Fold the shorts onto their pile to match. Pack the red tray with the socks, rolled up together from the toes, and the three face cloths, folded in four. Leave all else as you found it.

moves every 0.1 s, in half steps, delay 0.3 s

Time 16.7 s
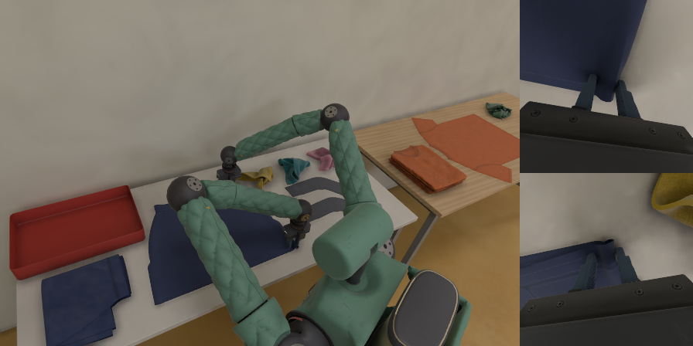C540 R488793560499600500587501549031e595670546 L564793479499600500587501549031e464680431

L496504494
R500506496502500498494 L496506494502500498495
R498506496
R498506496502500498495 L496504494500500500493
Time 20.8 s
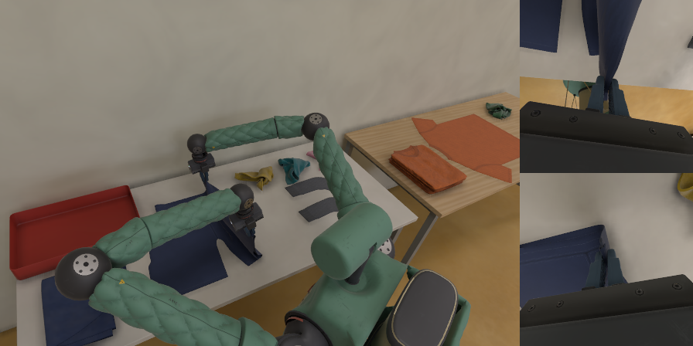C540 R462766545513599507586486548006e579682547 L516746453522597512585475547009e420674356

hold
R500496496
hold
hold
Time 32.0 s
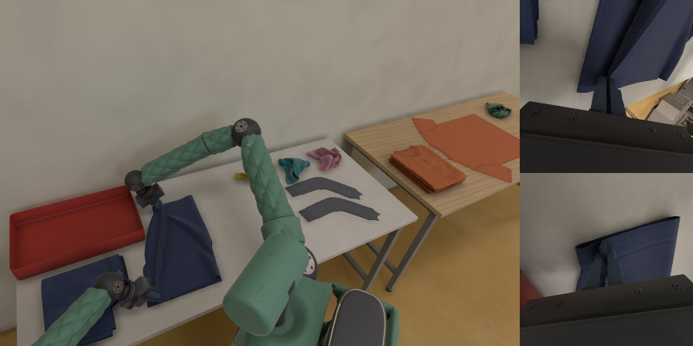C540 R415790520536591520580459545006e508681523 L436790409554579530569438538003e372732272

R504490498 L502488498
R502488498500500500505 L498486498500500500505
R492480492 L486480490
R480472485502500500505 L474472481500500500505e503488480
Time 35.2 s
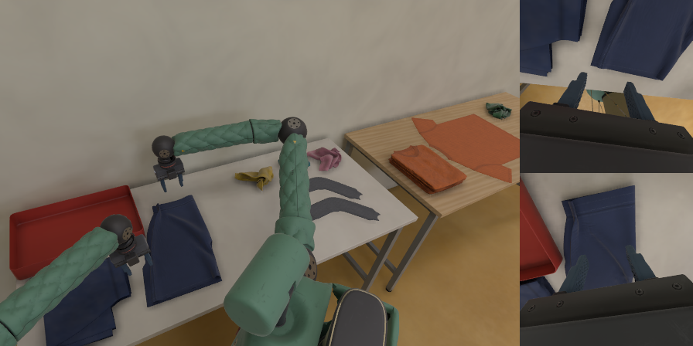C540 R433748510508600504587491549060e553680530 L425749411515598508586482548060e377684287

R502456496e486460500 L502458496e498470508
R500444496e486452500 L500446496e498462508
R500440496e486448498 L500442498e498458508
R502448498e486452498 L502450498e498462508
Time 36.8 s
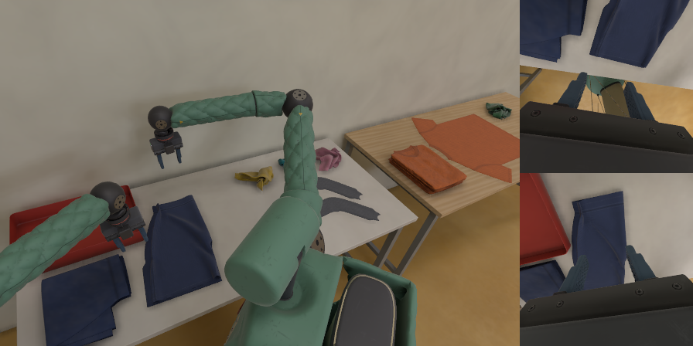C540 R433716510508600504587491549060e553650530 L425716411515598508586482548060e377653287

R500458498e484458500 L502458498e496468510
R502464498e484460502 L502466498e496470510
R502476496e484468502 L502476496e496480508
R502488496
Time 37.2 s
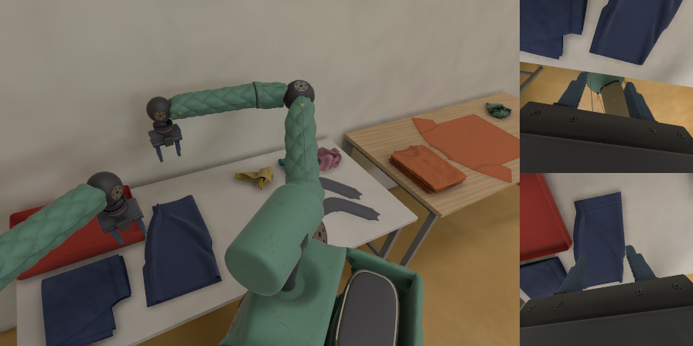C540 R433707510508600504587491549060e553641530 L425707411515598508586482548060e377644287

hold
L500496498
hold
hold
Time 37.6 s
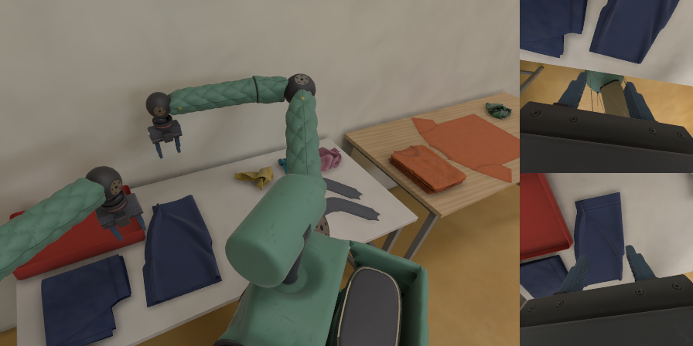C540 R433704510508600504587491549060e553635530 L425704411515598508586482548060e377639287

B500501499
B502504490
B506510476
B510517459
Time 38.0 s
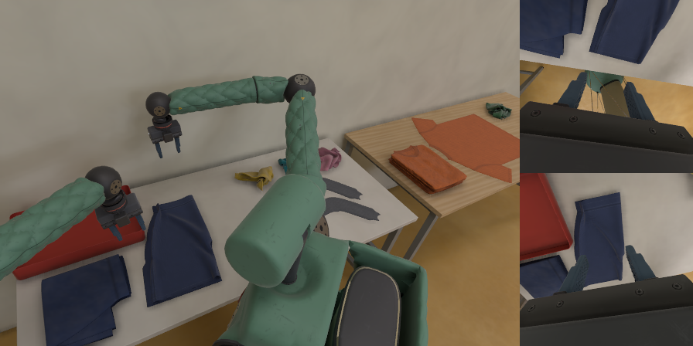C540 R433704510508600504587491549060e553635530 L425704412515598508586482548060e377639287

B512522447
B515526435
B517528430
B518529428
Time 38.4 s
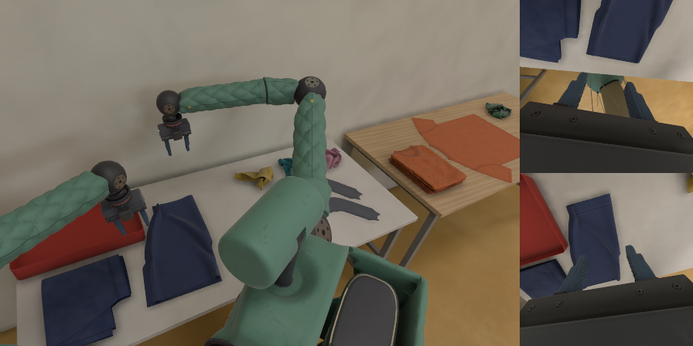C540 R444704516508600504591491541060e562635526 L427703418516598507590482541060e371639295

B517528430
B515526436
B511520450
B508515463
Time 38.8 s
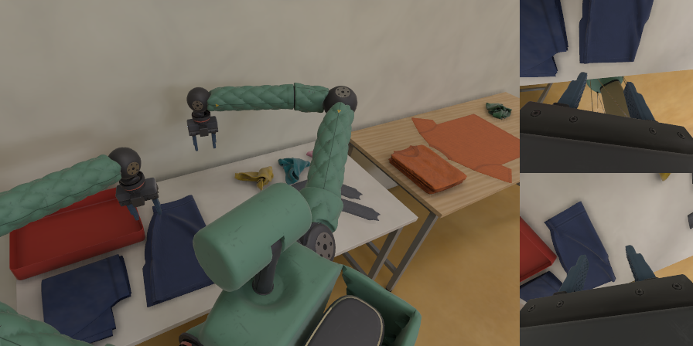C540 R470703525509600502597491522060e587635512 L434703432517598504596482522060e355639322

B505508480
hold
hold
hold
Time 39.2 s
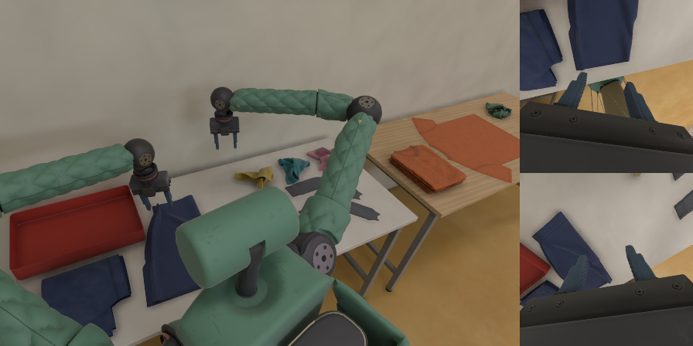C540 R488704527509600501599491509060e605636497 L440703440517598501598482509060e346639345

hold
hold
B500500500
hold
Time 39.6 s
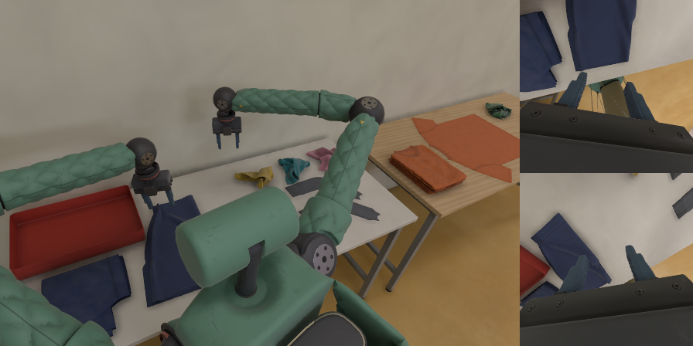C540 R489704528509600501599491508060e606636496 L441703441517598501598483508060e346639348

hold
R502498494498502502500
R502498494498502504500
R502498492498504506500e494494500
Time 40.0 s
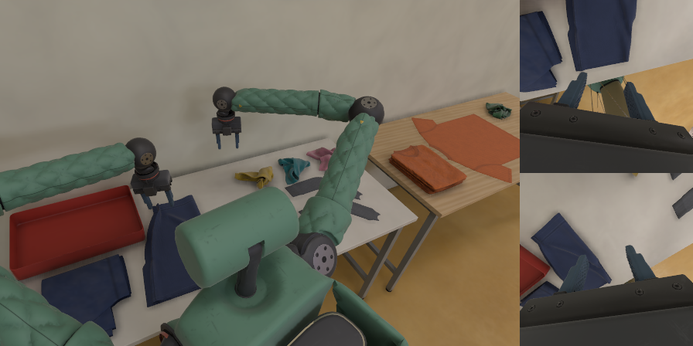C540 R488703528509600501599491508060e606635496 L440703441518598501598482508060e345639347

R502496492496504506500
R500496490494504506500
R500498490494506508500e498498500
R502498488494508510500e500496498
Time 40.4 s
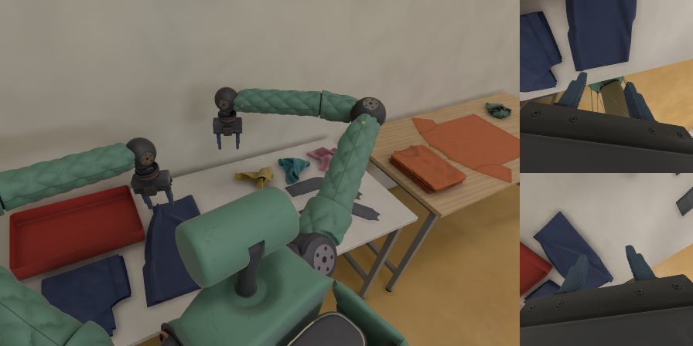C540 R489704527506600499600494506060e608636495 L441704441517598501598482508060e345639347

R502496488494508510500e504496496
R502498486492508510500e504498498
R500496486490510514500e506500496
R498496486490510514500e508500496
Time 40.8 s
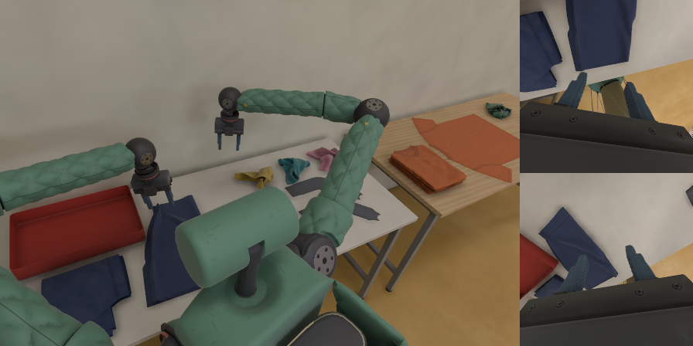C540 R489704526500600494600500502060e610636494 L440703441518598501598482508060e345639347

R498496486490512516500e512502494
R498494484488514516500e510500494
R498494484488514516500e512502494
R496492484488514518500e512504494
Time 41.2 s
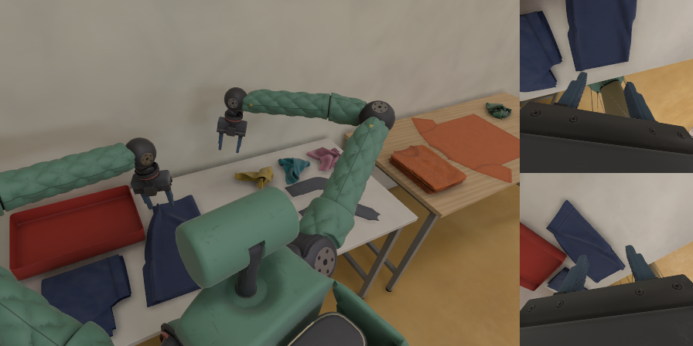C540 R489704523490599487599509495060e614637492 L441703441518598501598482508060e345639347

R494492486485516520500e514506494
R494490486483518520500e516506492
R494488486483518522500e514506492
R492486484481520522500e516510492
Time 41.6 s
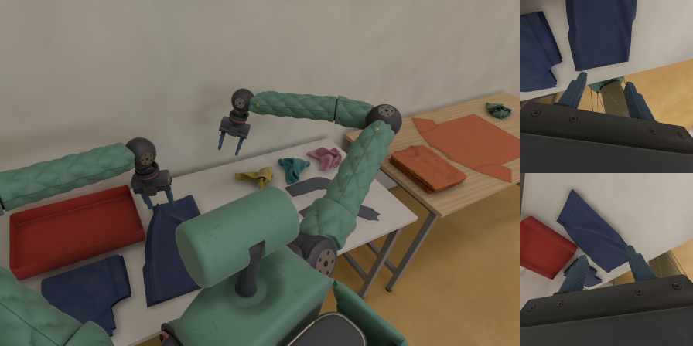C540 R488703521476595480596521483060e620638490 L441703441518598501598482508060e345639347

R490484486481520524500e516510492
R490482488481522524500e516512492
R488480490479524523500e518514492
R488480492477524523500e518516492
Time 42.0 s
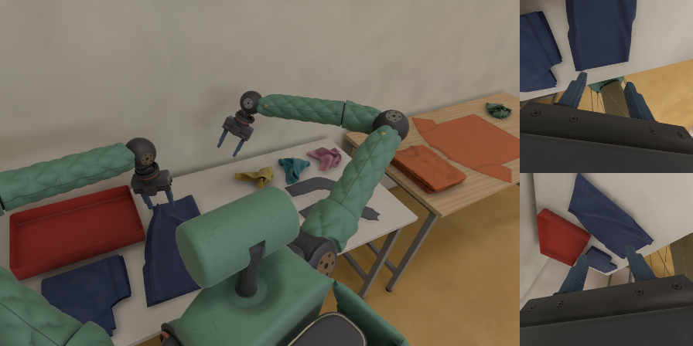C540 R487702518459587473589532467060e626641487 L441703441518598501598482508060e345639347

R488478496477524525500e518518492
R488474498475526525500e518520492
R488472500473526525500e516522494
R488474502473526525500e516524494
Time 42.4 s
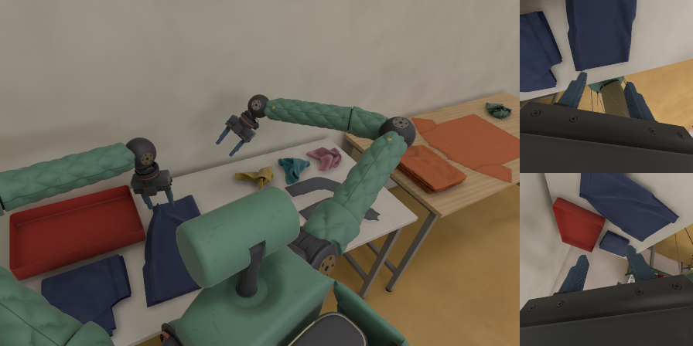C540 R484698517440574469575539447060e632645484 L441704441518598501598482508060e345639347

R490474506471528525500e516526494
R490474508471528525500e514528496
R490474510469530525500e514532496
R492476514467530523500e512536498
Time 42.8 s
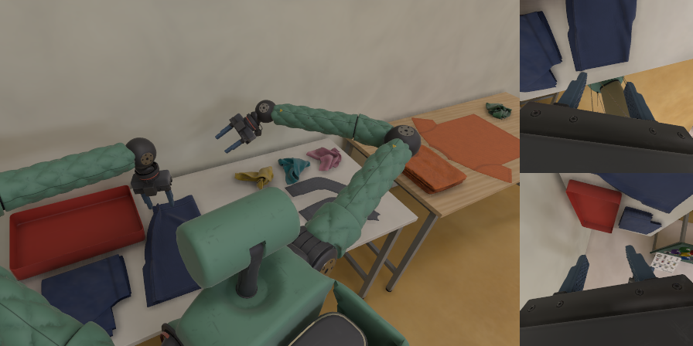C540 R481694518422555470556540427060e638651481 L441703441518598501598482508060e345639347

R494478518465530523500e510542500
R493480520465530523500e508546502
R493484522463530523500e506552504
R493488524461528521500
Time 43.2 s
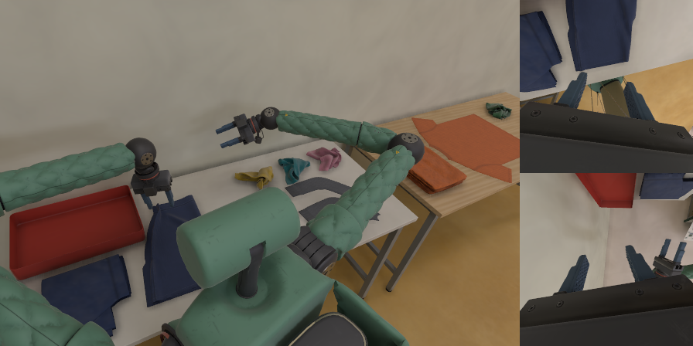C540 R479689522409535478532528410060e642657479 L441703441518598501598482508060e345639347

R493492524462528519500
R491496526462528517500
R491504526460528517500
R491510526458526515500
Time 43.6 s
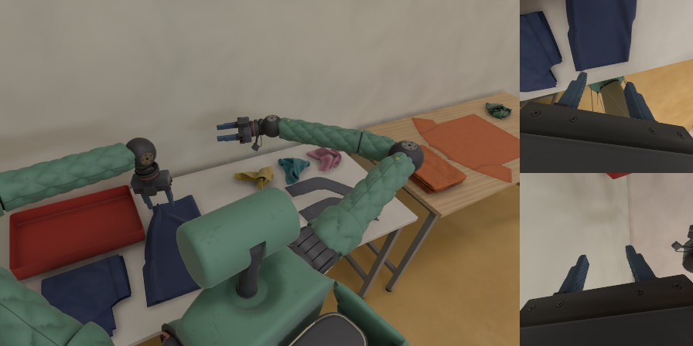C540 R476687528402516492509505401060e644664478 L441703441518598501598482508060e345639347

R491516524456526513500
R489522520456526511500
R488530516456524509500
R486536514456522507500
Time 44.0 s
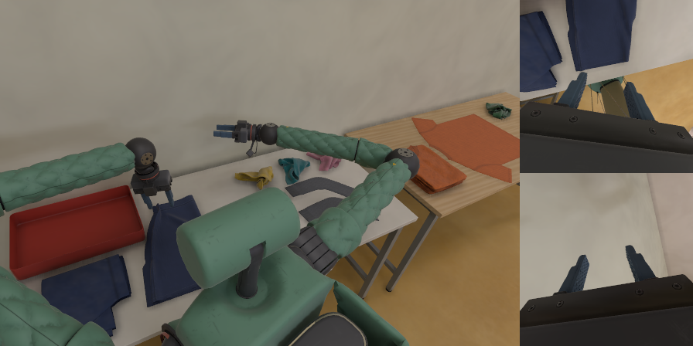C540 R474688535400504509491475404060e644673479 L441703441518598501598482508060e345639347

R486540510454522505500
R482544508454522503500
R478548507454520501500
R474552507454520499500
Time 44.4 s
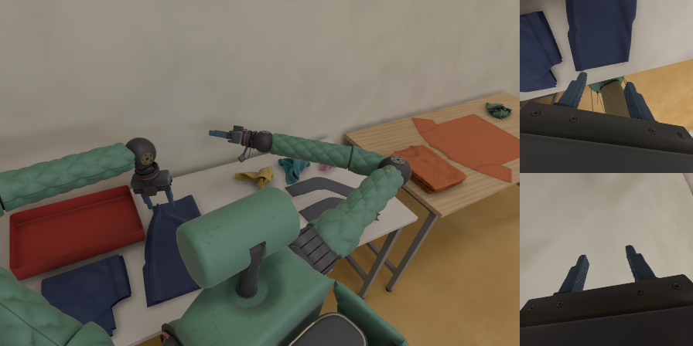C540 R470695540403504524478445420060e642684482 L441703441517598501598482508060e345639347

R474554507454520497500
R476556507454520495500
R478556509456520495500e459530527
R478556511458520493500e459526527
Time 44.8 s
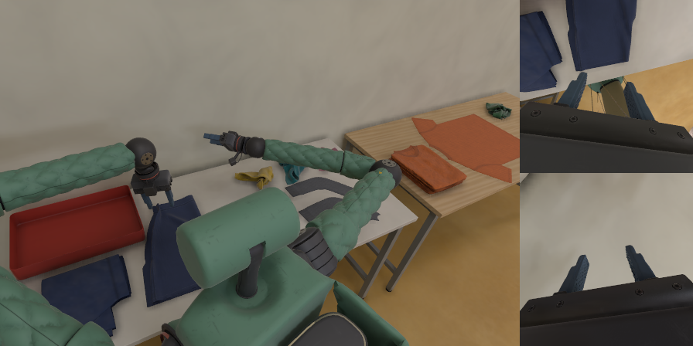C540 R464706542407513535469422446060e637691485 L441703441517598501598482508060e345639347

R480554513458520491500e453522529
R480554511458518489500e453522529
R480550509460520489500e453518529
R480550505460520489500e451516529
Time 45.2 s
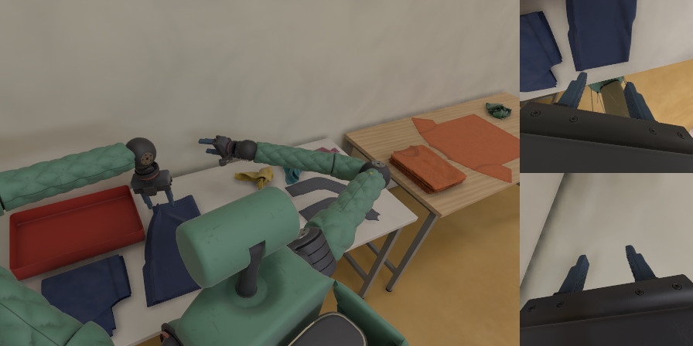C540 R459718546413529541460411479060e630697490 L441703441517598501598482508060e345639347

R482546504462520487500e449512529
R482544500464518485500e447510529
R484540496466518485500e445504529
R484538492468516485500e449502527
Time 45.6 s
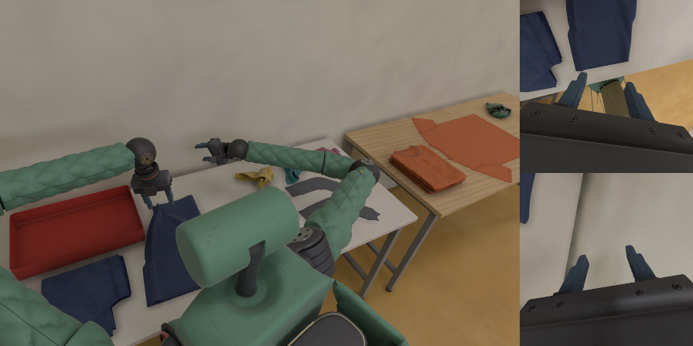C540 R455730548422547541453413511060e622699495 L440703441517598501598482508060e345639347

R486536490468516483500e447500527
R486532486470516483500e445496527
R490526484472516483500e447492525
R492522482472516481500e445492525
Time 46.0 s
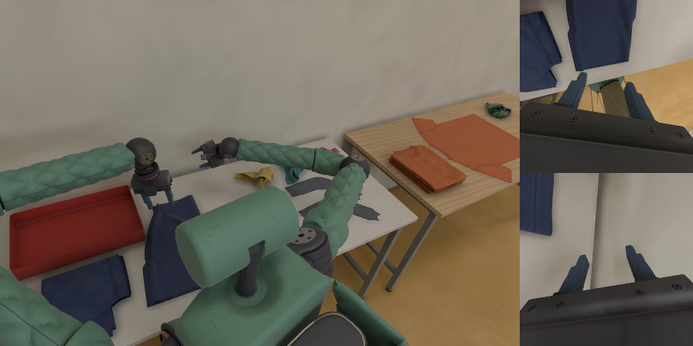C540 R452739548433565536447424538060e614699500 L440704441517598501598482508060e345639347

R494518482476514481500e449488523
R494516482478514481500e447486523
R496512482478514481500e449486521
R499506480478512481500e452486519
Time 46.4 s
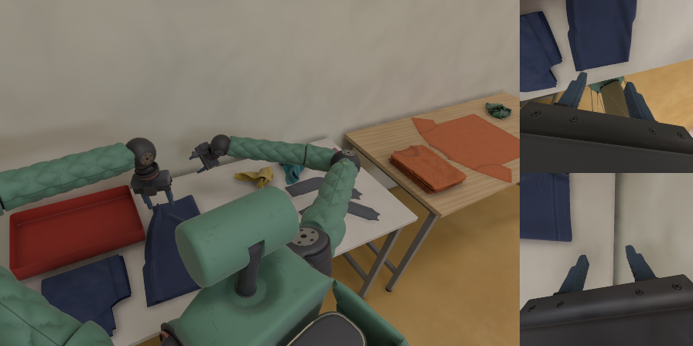C540 R450745545445579528444441558060e605697504 L440704441517598501598482508060e345639347

R501504480480512481500e456486517
R502502482484512482500e454482517
R502500482486512482500e458484515
R504494484486510484500e460484513
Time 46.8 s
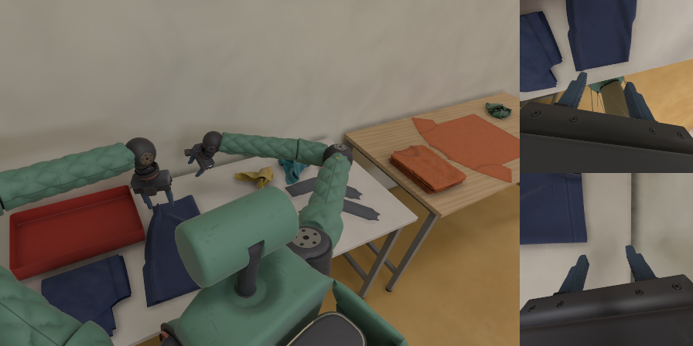C540 R449748542459589520444458571060e597693508 L440703441517598501598482508060e345639347

R506494484486510484500e458482513
R506494484488510484500e458478513
R506490486490510484500e462484511
R506488488490508486500e464484509 Le500508508
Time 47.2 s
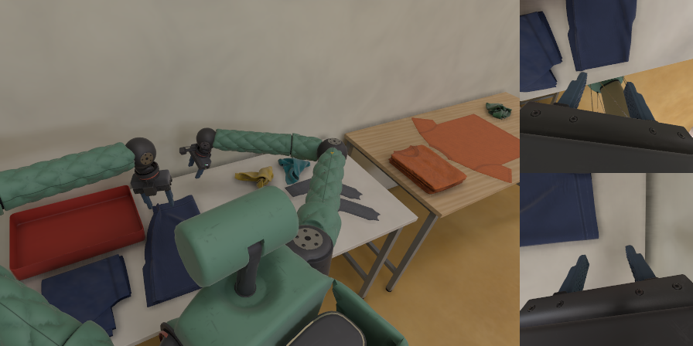C540 R450749539471595513446473579060e591689510 L440703441518598501598482508060e345638347

R506488486492508486500e466484509
R506488486492508486500e466482509
R506486488494508488500e468484509
R508488490494506488500e470486507 Le500506506
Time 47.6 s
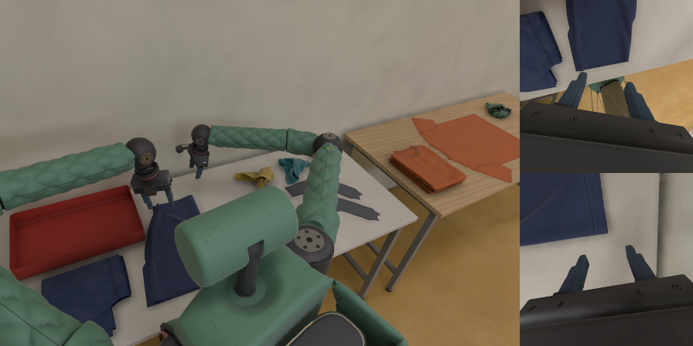C540 R451748537482598507449485585060e586684512 L440703441518598501598482508060e345639347

R508488490494506488500e474488505
R506488492496506490500e474488505
R504486494496504492500e474490505
R504488494496504494500
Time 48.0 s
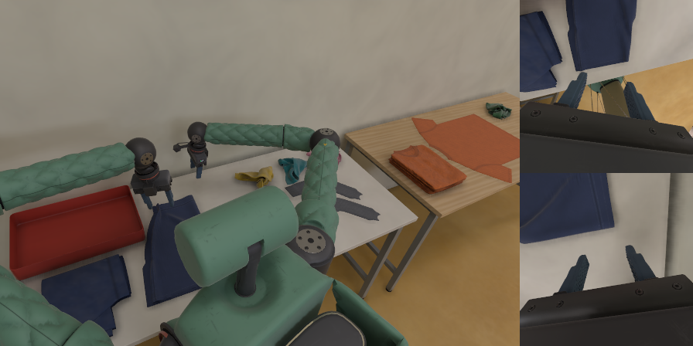C540 R453746535492600503452493588060e583680513 L441704441518598501598482508060e345638347

R504492492498504494500
R504492494498502494500
R502490496498502496500
R502494496500502498500
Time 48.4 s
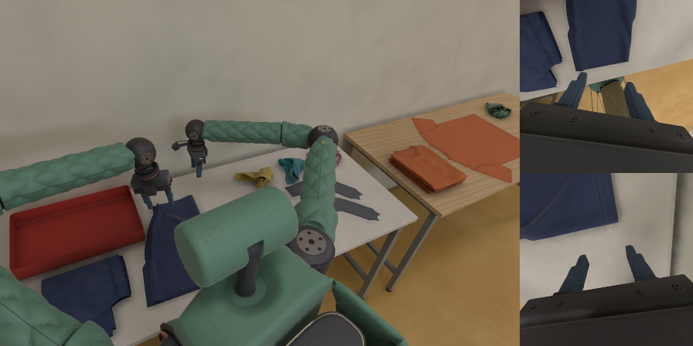C540 R454744534497600501455498589060e580677513 L440703441517598501598482508060e346638347

Re482498504
hold
hold
hold
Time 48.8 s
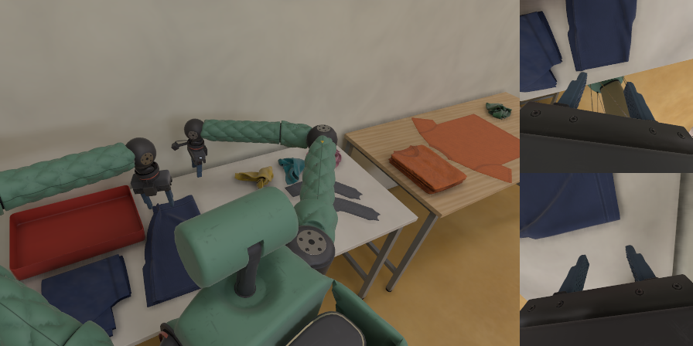C540 R454744533500600500456500590060e579676513 L440703441518598501598482508060e346638347

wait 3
R498496496
hold
R498496498
hold
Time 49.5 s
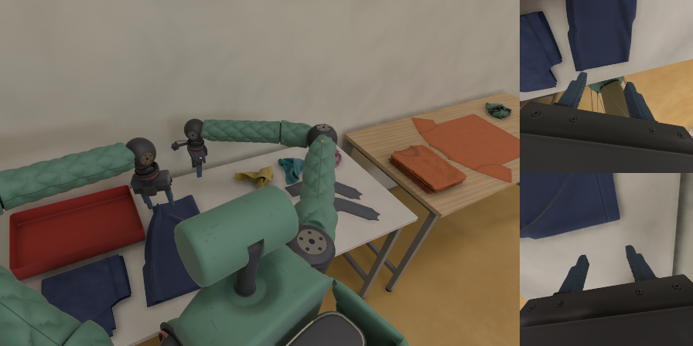C540 R454744533500600500457500590060e579675513 L440703441518598501598482508060e346638348

hold
R500498496 L498502502500502500500
R498504496 L487522528502514502500
R496510498 L477542557502528504500
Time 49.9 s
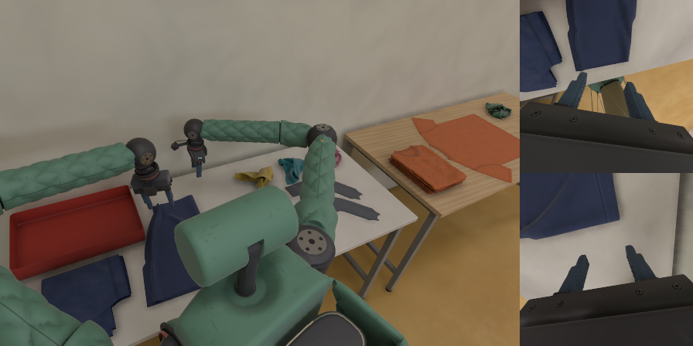C540 R454744534500600500457500590060e579675513 L441703441517598501598482508060e346638348

R494514498 L470556575504536506500
R494514498 L470556575504538506500
R496514496 L468556575504538506500e518550560
R496512496 L470552573504536506500e522546561
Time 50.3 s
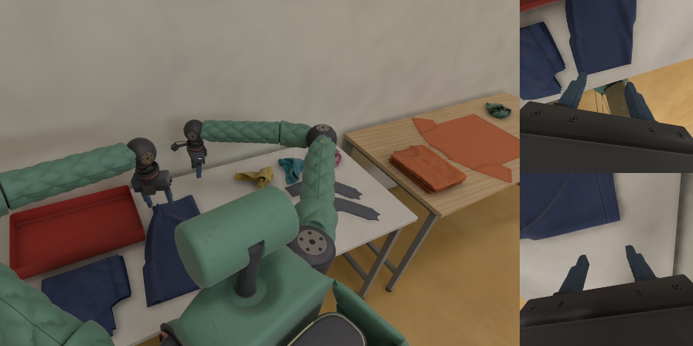C540 R454745533500600500457500590060e578676514 L438708447516599500599484498060e346642352

R496512496 L470552571506536506500e523544557
R494512496 L470554573506538506500
R494514496 L468556577504538506500
R494514498 L468554577504536506500
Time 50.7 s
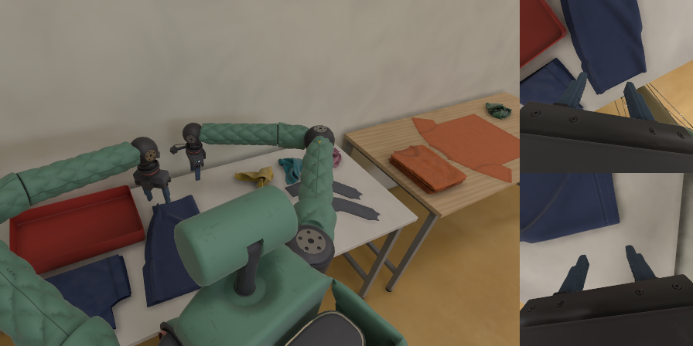C540 R452749534500600500456500590060e577678514 L432721464512599498595487472060e350652364

R496514498e476504503 L468554575506536506500e533548559
R496512496 L468554575506538506500e537544559
R494510496500500500500 L468552573506536508500e540544561
R494512496 L470552575506536508497e543546559
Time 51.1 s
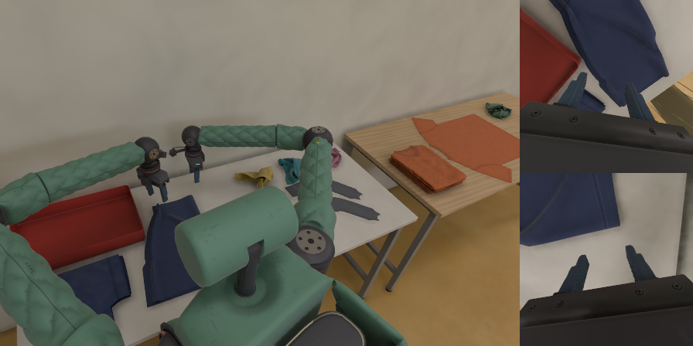C540 R451752534500600500457500590060e576679514 L426732480508600497585491447060e354660374

R494512498 L470554575504536506497e546552561
R496518498 L470556575504536506500e548556559
R494532500 L476564563504528504500e547556553
R490550500e478516503 L487574550504520504500e545560547
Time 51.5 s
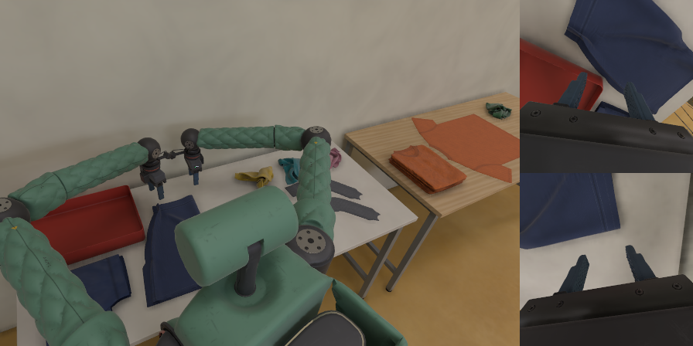C540 R450756534500600500457500590060e574679514 L419745496503600498568497427060e361668385

R486564500e474512505 L493586538504514502500e543570543
R484570502e458542505 L497590532502512502500e545574541
R484574502e456554503 L499592532502510500500e549576543
R488572500e458546503 L499586530502508500500e549572537
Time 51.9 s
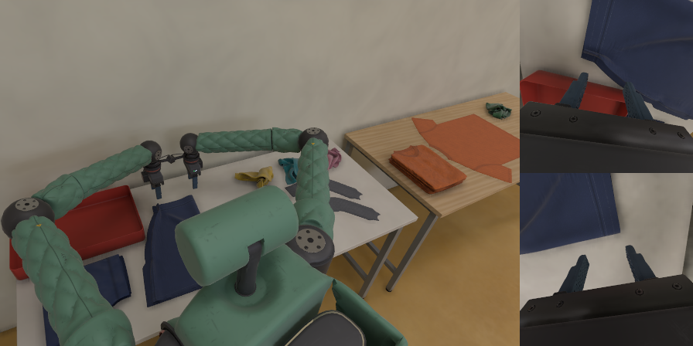C540 R449764534500600500457500590060e572681515 L415759510501600499551499414057e369677394

R494542500e470526501 L500554516e537546529
Re480518501 L500518504502502502500e524524515
R500494496
hold
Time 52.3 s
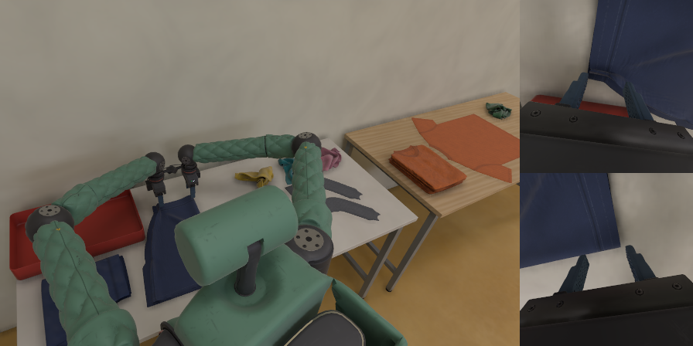C540 R445779535500600499457501590060e566688515 L414778517500600499544499410057e376690400

hold
hold
L498498500
R498498500 L496498500
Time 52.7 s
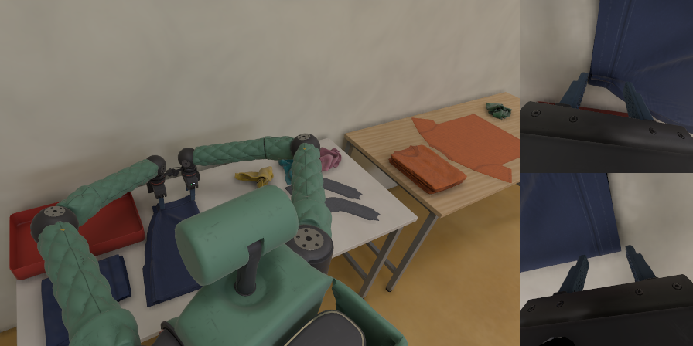C540 R445781535500600500457500590060e566689515 L414781518500600500544500410057e377691401

hold
hold
R500498496 L500498496
R500510492 L506514498
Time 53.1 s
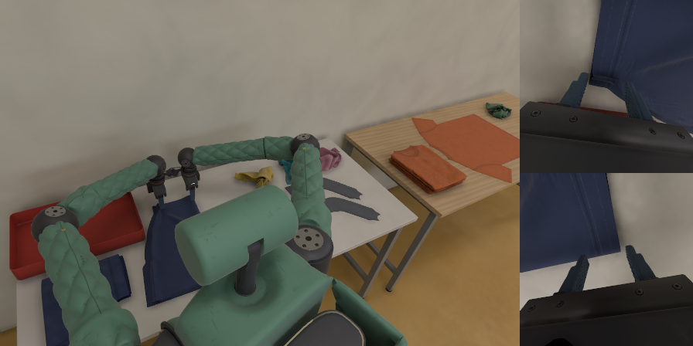C540 R445781535500600500457500590060e565689515 L414781519500600500544500410057e377691401

R498524488 L512530498
R498532486 L516538498
R498532486 L512534498
R500524488 L502524492
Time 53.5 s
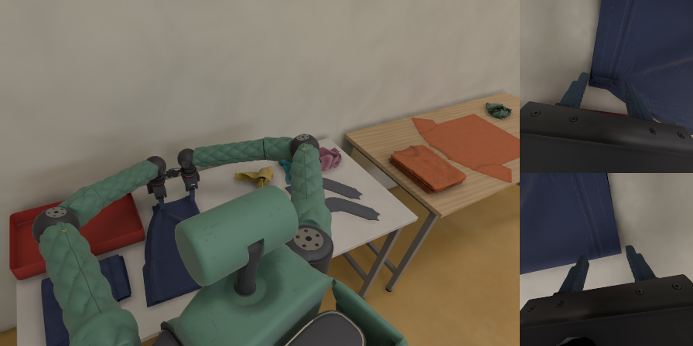C540 R445783534500600500457500590060e565690515 L415784519500600500544500410057e378692401

R500514494500500500497 L488512486
R498508496 L478504483
R498508496 L478504483e502514498
R500508498 L486506490e510514504
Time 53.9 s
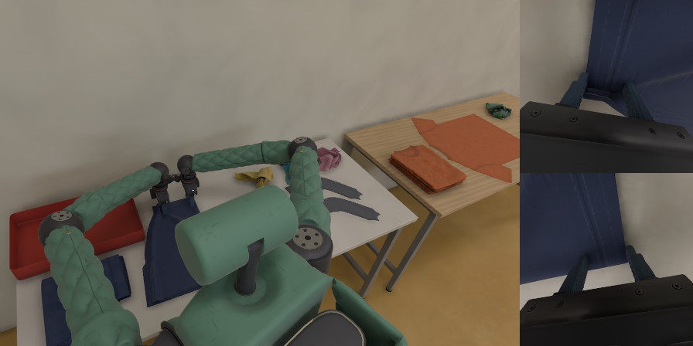C540 R445790533500600500457500590060e564693515 L416791518500600500544500410057e379697402

R502506500 L496504496
R502506498 L500506498
R502506496 L500506498
hold
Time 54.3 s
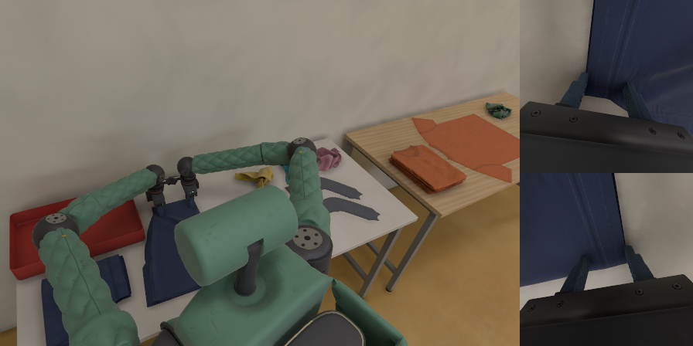C540 R444792533500600500457500590057e563694515 L413792516500600500543500410057e377697400

R500504498
hold
hold
R502504496502500500493 L500504496500500500493
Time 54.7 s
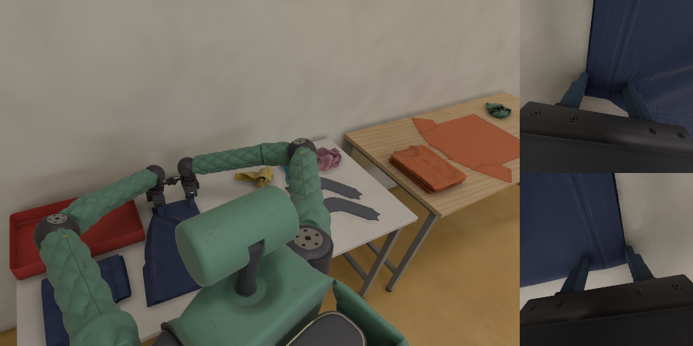C540 R444792533500600499457500590057e563694515 L413792516500600500544500410057e377698400

R502504494502500500490 L500504494500500500490
hold
R502504494502500500490 L502504494500500500490
R502504494502500500490 L502504494500500500490
R502504496500500500494 L502504492500500500490
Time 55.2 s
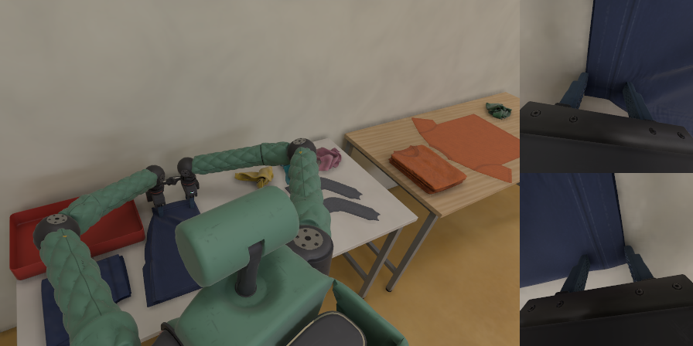C540 R444792532500600499457500590048e563694515 L413792516500600500543501410057e377698400

R502504496 L502504492498500498490
R504504494502500500493 L502504492498500498490
L502504494500500500490
R504504494500500500493 L500504492500500500490
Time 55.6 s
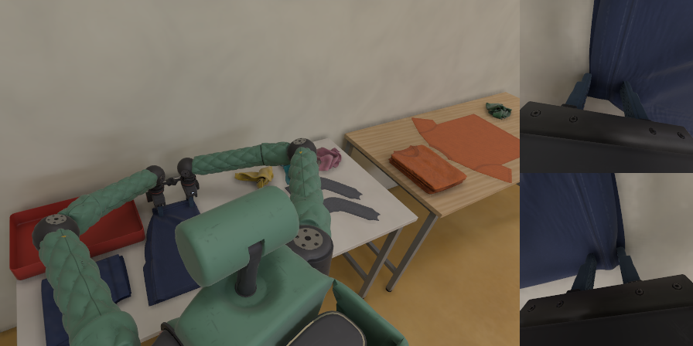C540 R445792532500600499457501590034e563694515 L413792516499600501543501410042e377698399

L500506492
R504506494500500498492 L500506492498500500490
L500506492498500500490
R504506494502500500493 L500506492500500500493
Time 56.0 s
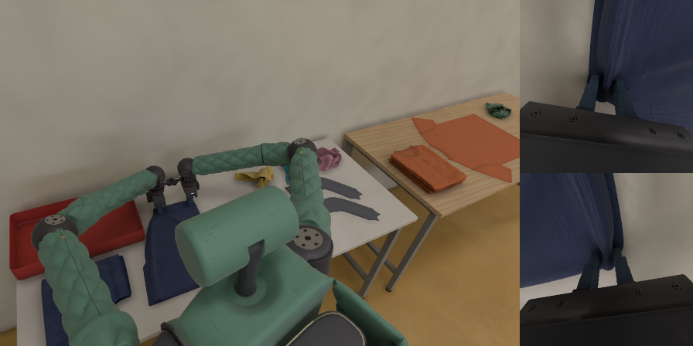C540 R445792531500600500457500590023e564694515 L413792515500600501543501410025e376698399

R506506494500500500500
R506506494500500498493 L500506492500500502493
R506506494e482502502 L500506492498500502493
R506506494500500498494 L500508492498500502495
